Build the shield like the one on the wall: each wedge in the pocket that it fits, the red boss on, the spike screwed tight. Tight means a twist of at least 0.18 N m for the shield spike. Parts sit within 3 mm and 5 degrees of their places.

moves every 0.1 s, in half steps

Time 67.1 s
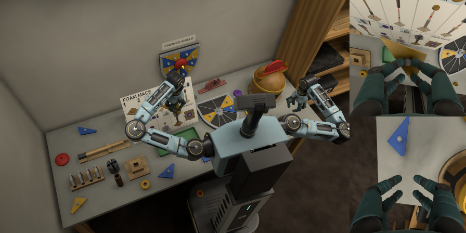C556 R673846496500600500447500585022t519481631i519519631m481518631r481481631e700804426 L502815475499600499584502554012t519514631i519486631m481487631r481513631e455779419

L669506578502512496500
L668504580502512496500
L668502580502512496500
L667502582
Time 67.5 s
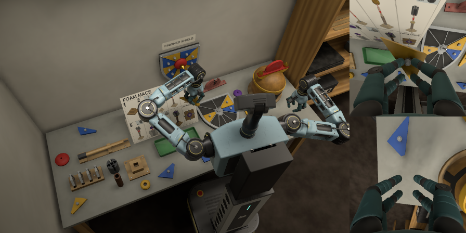C556 R673846496500600500447500585022t519481631i519519631m481518631r481481631e700805426 L527816489499600499588501548012t519514631i519486631m481487631r481513631e469773442

L667502582501508498500
L664506584501504498500
L656512585501500498500
L626532588504496497500
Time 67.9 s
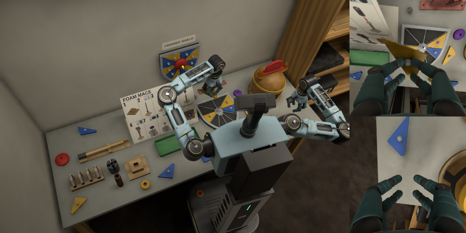C556 R673846496500600500447500585022t519481631i519519631m481518631r481481631e700805426 L552816503499600498589502546012t519514631i519486631m481487631r481513631e492772458

L585556586504492497500
L527592573504486497500
L481620557504480497500
L460638536503476499500e485558508
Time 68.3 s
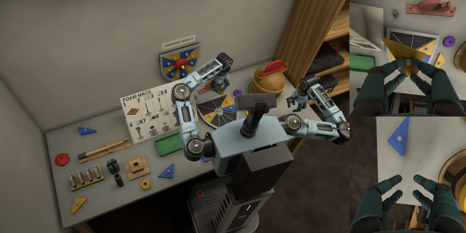C556 R673846496500600500447500585022t519481631i519519631m481518631r481481631e700805426 L561828515500600498586501551012t519514631i519486631m481487631r481513631e504778464

L461640521503474499500
L475626510503476499500
L487608505503480499500
L494582499501484498500
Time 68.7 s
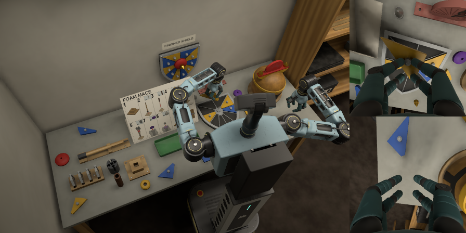C556 R673846496500600500447500585022t519481631i519519631m481518631r481481631e700804426 L556848518500600499578501562012t519513631i519486631m481487631r481513631e502786465

L495562497
L497544496500494500500
L497530496502496501500
hold
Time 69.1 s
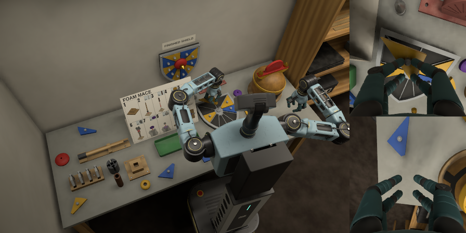C556 R673846496500600500447500585022t519481631i519519631m481518631r481481631e700804426 L556857518500600499576500566012t519513631i519486631m481487631r481513631e502790465

hold
hold
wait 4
L496500498
hold
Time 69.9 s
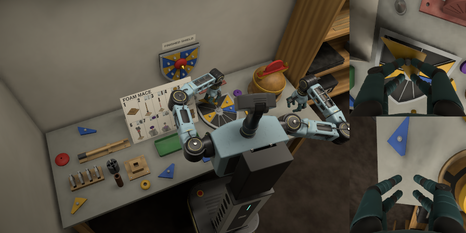C556 R673846496500600500447500585022t519481631i519519631m481518631r481481631e700804426 L556858518500600500575500566011t519513631i519486631m481487631r481513631e502791465

hold
L499514497
L499530497
L499544497
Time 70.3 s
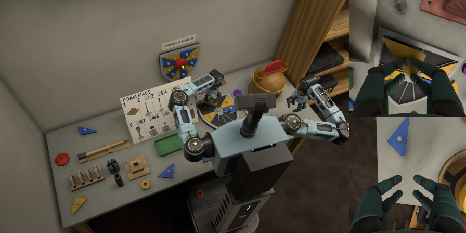C556 R673846496500600500447500585022t519481631i519519631m481518631r481481631e700804426 L556861518500600499575500566011t519513631i519486631m481487631r481513631e502792465

L498546499
L498542499500498500500
L499536497
L499528497
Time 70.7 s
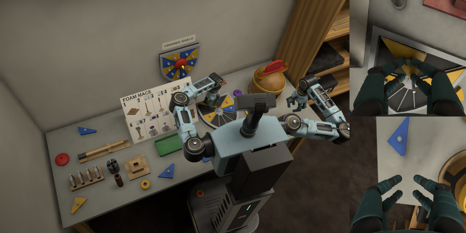C556 R673846496500600500447500585022t519481631i519519631m481518631r481481631e700804426 L556867518500600499575501567011t519513631i519486631m481487631r481513631e503795465

L497522496
L499514497
L499508497
hold
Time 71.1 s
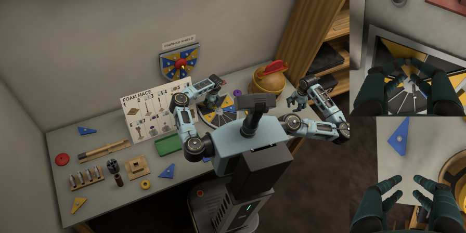C556 R673846496500600500447500585022t519481631i519519631m481518631r481481631e700804426 L555870518500600499574501567011t519513631i519486631m481487631r481513631e503797465

L499502497
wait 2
Lt500499500i500501500
Lt500500501i500499500
Lt500502500i500498500m500498500r500502500
Lt500505500i500496500m500495500r500505500
hold
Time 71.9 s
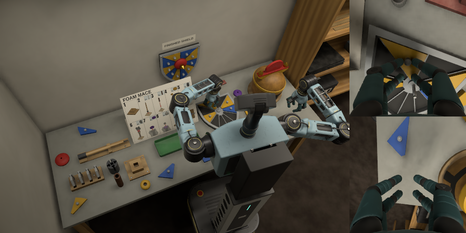C556 R673846496500600500447500585022t519481631i519519631m481518631r481481631e700804426 L556870518500600499574500567015t519515631i519484631m481485631r481515631e503797465

hold
hold
Lt500501500
L499484497
L500458496t500501500
